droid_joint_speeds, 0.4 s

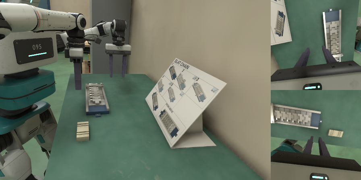R joints 115 17 -91 105 -65 90 -123, 355 -14 149, 0 0 -100, 52 -86 0, 24. L joints 117 48 -101 102 -71 96 -5, 443 230 147, 1 0 -100, -86 -51 -1, 56. Torso joints 349. Base. Camera 743 -598 418, -20 91 -37, 96 25 9

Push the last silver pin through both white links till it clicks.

[0.00, 0.00, 0.00, 0.00, 0.00, 0.00, 0.00, 0.81, -0.19, 0.02, -0.12, -0.19, -0.50, -0.24, -0.31, 0.84, 0.000, 0.000, 0.000, 0.000]
